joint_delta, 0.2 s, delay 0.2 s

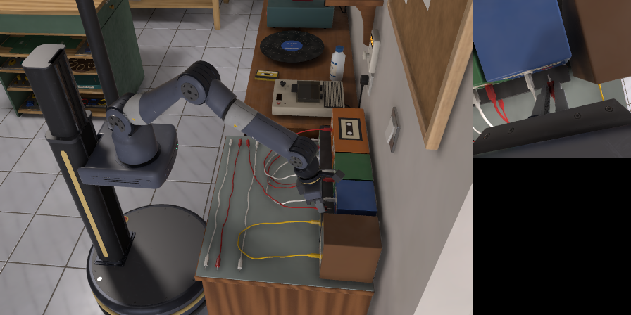R joints 21 61 48 8 55 -25, 701 -219 127, 31 1 -95, 1 -100 0, 12. Torso joints 476. Base. Camera 614 -1123 1154, -13 72 -68, 99 13 -5

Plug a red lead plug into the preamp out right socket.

R497506485490511510488 B500500500
